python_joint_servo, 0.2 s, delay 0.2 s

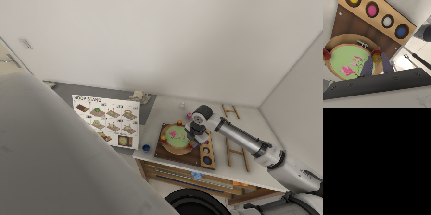R joints 49 86 -89 133 87 -94 104, 577 102 102, 0 -1 -100, -35 -94 1, 25. Torso joints 649. Base. Camera 236 51 646, 58 45 -68, 61 -79 0
arm.servo_j([0.861, 1.499, -1.552, 2.321, 1.525, -1.642, 1.814])
arm.gripper.move(0.025)
torso.move(0.649)
base.move(0.000, 0.000, 0.000)

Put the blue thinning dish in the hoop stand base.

arm.servo_j([0.860, 1.504, -1.541, 2.321, 1.536, -1.648, 1.817])
arm.gripper.move(0.040)
